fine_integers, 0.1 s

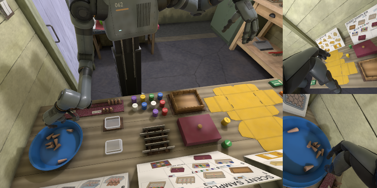R 344 -510 906, -25 -13 -96, 18 -98 9, 9, tips 17 29 124, 25 64 125, 6 44 75, -13 40 67. L 371 420 1226, 1 0 -100, -98 -17 -1, 96, tips 17 13 122, 29 -106 123, 6 -107 125, -18 -107 121. Base. Camera 796 -207 1551, -59 21 -78, 35 94 -1
34394,-50959,90561,29949,2528,-4053,872,1691,2872,12351,2505,6419,12528,560,4368,7476,-1310,4017,6654,37093,42041,122634,-24006,20137,-97,9600,1687,1265,12196,2906,-10597,12349,560,-10689,12459,-1799,-10702,12099,0,0,0

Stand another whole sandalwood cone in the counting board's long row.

38008,-53572,89168,30635,-1698,-3465,902,1702,2882,12352,2468,6428,12526,560,4375,7405,-1316,4021,6603,37110,42034,122595,-24012,20144,-80,9600,1684,1262,12196,2906,-10595,12350,560,-10687,12460,-1799,-10704,12098,4,-4,0
